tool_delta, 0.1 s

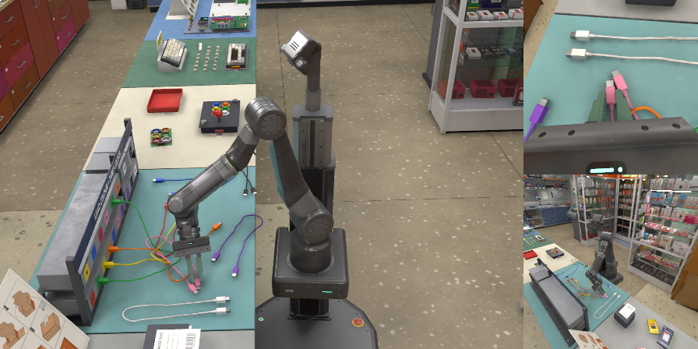R -234 1208 1294, 15 76 -63, -97 0 -24, 15. Base. Camera 1228, -2 54 84, 100 3 0

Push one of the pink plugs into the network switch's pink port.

R508500475498500503485 B500500500
